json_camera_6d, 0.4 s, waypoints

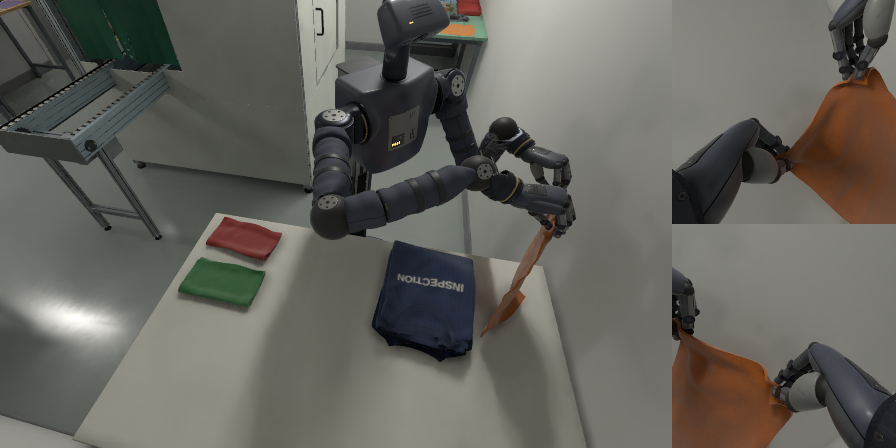R 480 1 709, 52 70 49, 80 -20 -56, 0, tips 18 38 125, 21 55 127, 3 52 126, -13 47 122, -28 49 109. L 581 -80 858, 33 92 21, -51 -1 86, 0, tips 15 -44 124, 23 -53 126, 3 -47 125, -13 -47 121, -28 -49 109. Base. Camera 1767, -1 -66 -75
{"right": {"position": [0.480, 0.001, 0.709], "rotation": [0.297, -0.684, 0.667, 0.800, -0.203, -0.564], "gripper": 0.000, "thumb": [0.018, 0.038, 0.125], "index": [0.021, 0.055, 0.127], "middle": [0.003, 0.052, 0.126], "ring": [-0.013, 0.047, 0.122], "little": [-0.028, 0.049, 0.109]}, "left": {"position": [0.581, -0.080, 0.858], "rotation": [-0.795, 0.394, -0.461, -0.506, -0.011, 0.862], "gripper": 0.000, "thumb": [0.015, -0.044, 0.124], "index": [0.023, -0.053, 0.126], "middle": [0.003, -0.047, 0.125], "ring": [-0.013, -0.047, 0.121], "little": [-0.028, -0.049, 0.109]}, "base": [0.000, 0.000, 0.000]}

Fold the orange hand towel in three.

{"right": {"position": [0.473, -0.013, 0.679], "rotation": [0.296, -0.630, 0.718, 0.795, -0.255, -0.551], "gripper": 0.000, "thumb": [0.019, 0.073, 0.106], "index": [0.019, 0.031, 0.116], "middle": [0.005, 0.041, 0.120], "ring": [-0.013, 0.048, 0.122], "little": [-0.028, 0.049, 0.109]}, "left": {"position": [0.579, -0.113, 0.813], "rotation": [-0.782, 0.500, -0.373, -0.459, -0.058, 0.886], "gripper": 0.000, "thumb": [0.019, -0.077, 0.106], "index": [0.019, -0.032, 0.117], "middle": [0.005, -0.038, 0.120], "ring": [-0.013, -0.047, 0.121], "little": [-0.028, -0.049, 0.109]}, "base": [0.000, 0.000, 0.001]}
